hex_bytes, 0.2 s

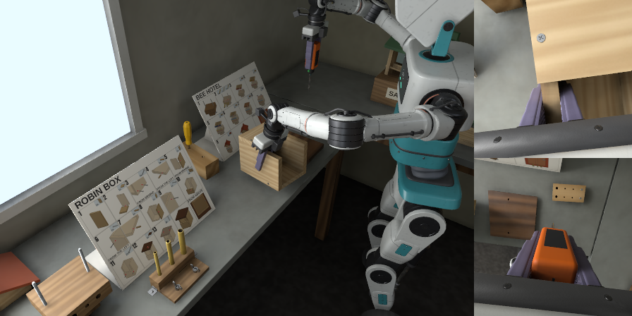R 303 654 1497, 0 100 0, 62 0 79, 42. L 79 872 1096, -19 97 18, 73 1 68, 18. Base. Camera 985, -1 61 79, 100 1 0

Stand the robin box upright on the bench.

800800800800800800C017D275164F7907579FAFFF800800800
